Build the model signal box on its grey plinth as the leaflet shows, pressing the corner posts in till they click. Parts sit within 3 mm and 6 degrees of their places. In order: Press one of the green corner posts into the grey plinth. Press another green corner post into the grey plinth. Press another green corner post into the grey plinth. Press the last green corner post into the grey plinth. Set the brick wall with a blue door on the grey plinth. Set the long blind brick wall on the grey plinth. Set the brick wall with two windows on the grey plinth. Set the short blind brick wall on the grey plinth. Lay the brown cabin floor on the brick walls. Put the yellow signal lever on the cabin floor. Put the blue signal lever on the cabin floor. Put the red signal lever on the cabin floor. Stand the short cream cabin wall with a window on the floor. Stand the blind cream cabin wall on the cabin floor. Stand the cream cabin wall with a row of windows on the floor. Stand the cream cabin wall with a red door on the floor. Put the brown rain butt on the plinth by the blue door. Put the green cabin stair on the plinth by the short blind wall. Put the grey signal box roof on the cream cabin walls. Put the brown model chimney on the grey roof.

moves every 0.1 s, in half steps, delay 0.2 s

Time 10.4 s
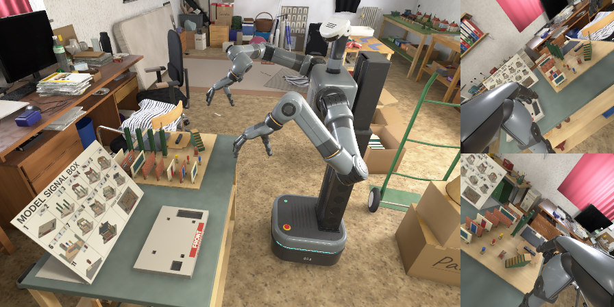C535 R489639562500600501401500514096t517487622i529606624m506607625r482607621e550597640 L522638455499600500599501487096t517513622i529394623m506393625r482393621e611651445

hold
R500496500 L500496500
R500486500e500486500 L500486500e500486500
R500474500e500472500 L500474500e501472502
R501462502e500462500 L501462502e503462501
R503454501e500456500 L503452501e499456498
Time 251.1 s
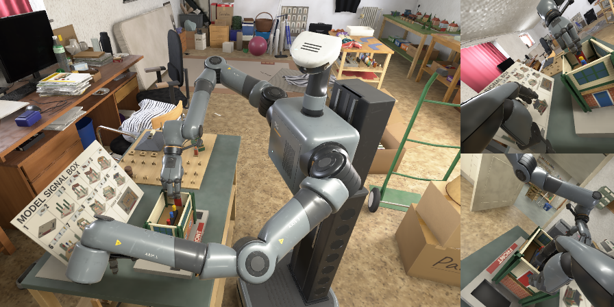C535 R455666430499600494493494400012t517531624i525560625m506559625r487542557e486589534 L417668372490596525535527410096t517513622i529394623m506393625r482393621e514638345

Rr500499505
Rr500499505
Rm500500499
hold
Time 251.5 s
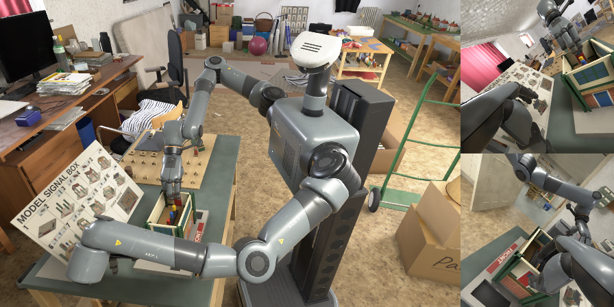C535 R455666430499600494493494400015t517531624i525563625m506563625r487541564e486589534 L417668372490596525535527410096t517513622i529394623m506393625r482393621e514638345

hold
R500474500t500495500i500505500m500505500
R499450503500502500500t500489500i501510500m500511500
R493442509501506502500t500485500i501514500m500515500
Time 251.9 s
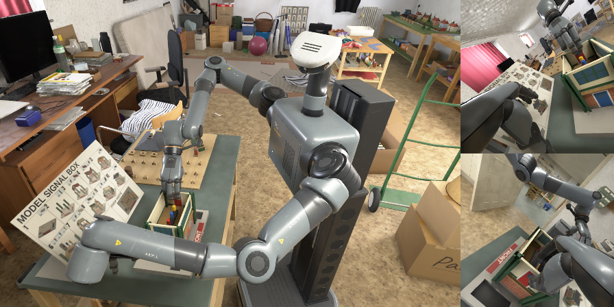C535 R455664429499600494493494400017t517530624i525564625m506564624r487541566e486588535 L417668371490596525535527410096t517513622i529394623m506393625r482393621e514638345

R482448520501510504500
R460458542503516508500
R440468563503522509500m500501500
R429480573504526511500
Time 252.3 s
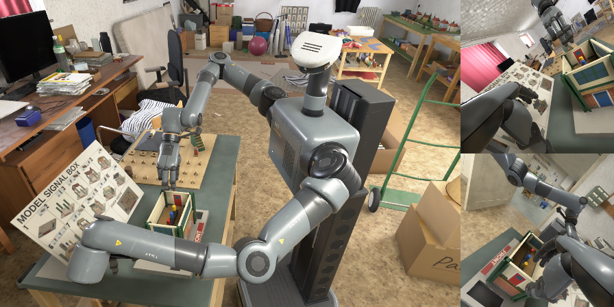C535 R450652434495600495485494401045t517516624i526577625m506578624r487541566e491585539 L417668371490596525535527410096t517513622i529394623m506393625r482393621e514638345

R426490577504528511500e531494525
R425498575507530512500e524494519
R426500572507530512500
R427506574509532512500
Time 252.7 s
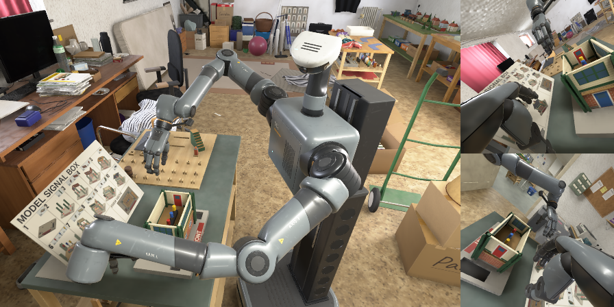C535 R433649451486599500465495406046t517515624i526578625m506578624r487541566e498584545 L417668372490596525535527410096t517513622i529394623m506393625r482393621e514638345

R427510574509534514500
R427516574511534513500
R426520572510532511500
R428526569510532511500
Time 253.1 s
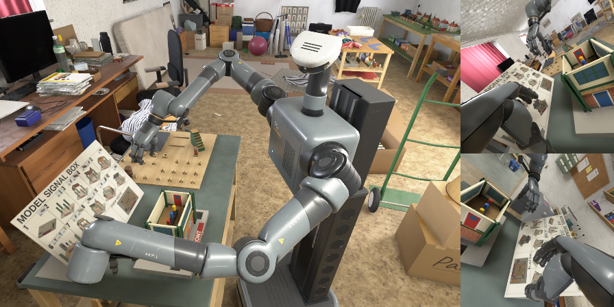C535 R417651468479597511443497418046t517515624i526578625m506578624r487541566e499586547 L417668372490596525535527410096t517513622i529394623m506393625r482393621e514638345

R427530568510532511500
R429538567512532510500e475518486
R433546566512532508500e472518481
R437556560512530508500
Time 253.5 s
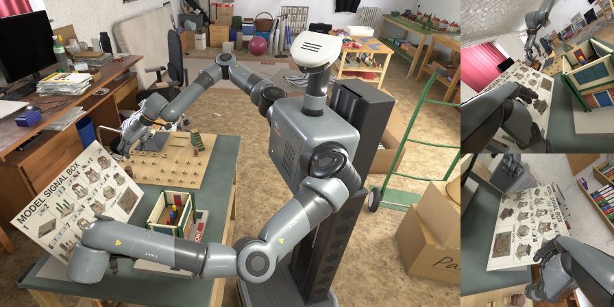C535 R401658484477594525425499434046t517515624i526578625m506578624r487541566e496590545 L417668372490596525535527410096t517513622i529394623m506393625r482393621e514638345

R441566554512528508500
R451580546511526507500
R462586535510524505500
R479576518508520504500
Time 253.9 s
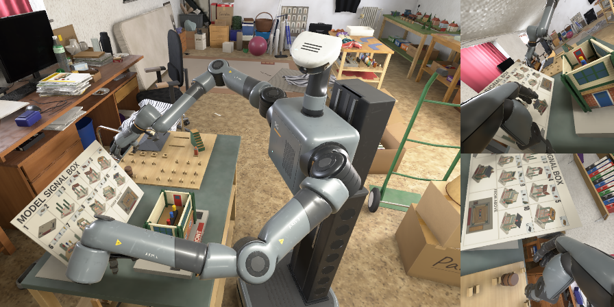C535 R388672497479590537413500452046t517515624i526578625m506578624r487541566e488597539 L417668371490596525535527410096t517513622i529394623m506393625r482393621e514638345

R491556503506512504500
R499530498503506503500
hold
hold
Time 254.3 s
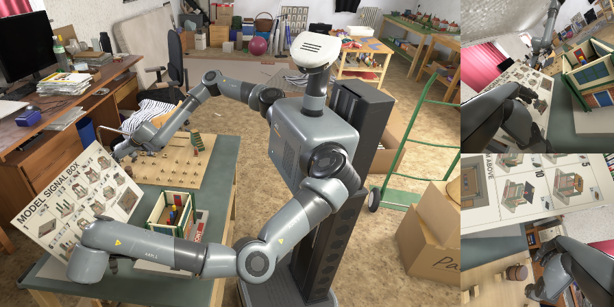C535 R385684500482588543408500461046t517515624i526578625m506578624r487541566e484605535 L417668371490596525535527410096t517513622i529394623m506393625r482393621e514638345

hold
R499520498502498499500
R499540498e490514491
R501544497
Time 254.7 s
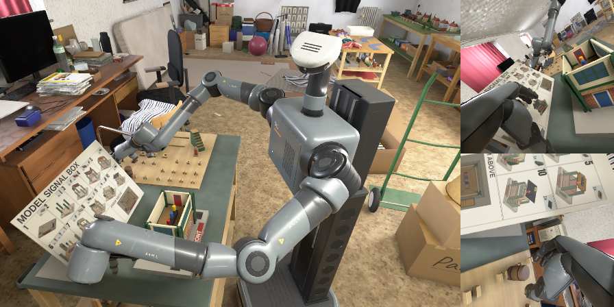C535 R385686499481588544408500461046t517515624i526578625m506578624r487541566e483606535 L417668372490596525535527410096t517513622i529394623m506393625r482393621e514638345

R501536497
R500520500
R500506500
hold
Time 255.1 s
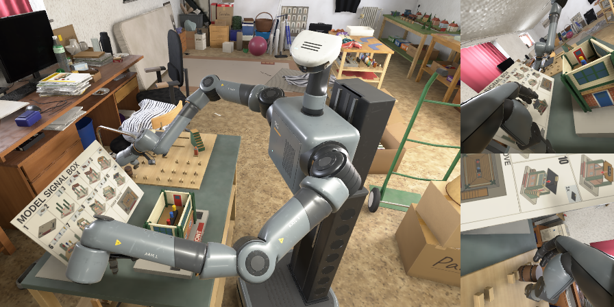C535 R385694499481588544408500460046t517515624i526578625m506578624r487541566e482609533 L417668372490596525535527410096t517513622i529394623m506393625r482393621e514637345

Rt500504500i500497500m500498500
Rt500506500i499494500m500495500
hold
Rt500505500i499494500m500495500
Rt500504500i499494500m500496500
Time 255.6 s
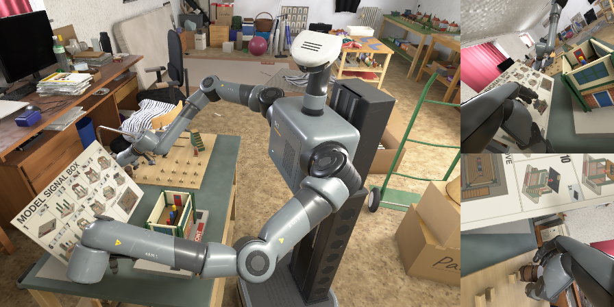C535 R385694499481588544408500460038t517519624i526574625m506575624r487541566e482609533 L417668372490596525535527410096t517513622i529394623m506393625r482393621e514637345

Rt500504500i499494500m500495500
Rt500504500i499493500m500496500
Rt500499500i500498499m500496500
Ri500499499m500495500
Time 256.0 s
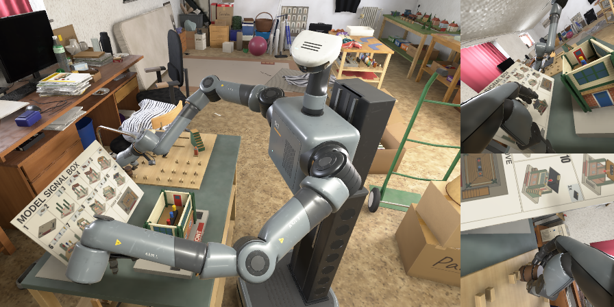C535 R385694499481588544408500460029t517523624i525568625m506569624r487541566e482609533 L417668371490596525535527410096t517513622i529394623m506393625r482393621e514637345

hold
Rt501505499i500498500m500500499
Rt501512498i500495499m500499499r500500498
R500498500m500498499r500500497
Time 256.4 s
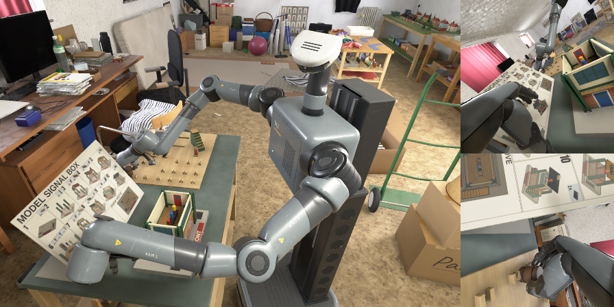C535 R385694499481588544408500460028t516521624i525566625m506565625r487541566e482609533 L417668371490596525535527410096t517513622i529394623m506393625r482393621e514637345

R500486500t501511498i500494499m500495499
R500476500t501511498i499493498m500494498r500500497
R502480499t501512498i499492498r500500497
Rt501513497r500500497
